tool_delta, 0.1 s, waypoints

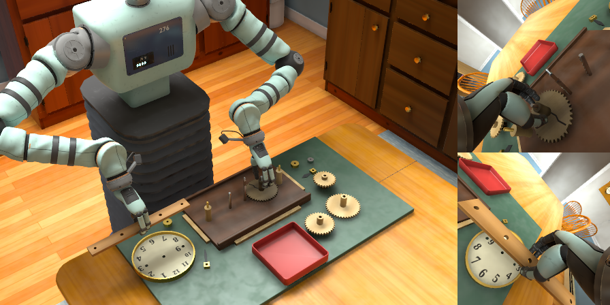R -265 1128 1089, 0 100 0, 58 0 -82, 27, tips 13 19 104, 18 59 105, 4 59 105. L 58 1189 1317, 0 100 0, -58 0 82, 29, tips 13 -18 105, 20 -60 105, 5 -60 105. Base. Camera 1264, -2 63 77, 100 3 0

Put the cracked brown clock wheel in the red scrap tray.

R500500500499500500486t502519495i499488497m500494498 L500501500500500501481t500490500i500508500m500507500 B501499500
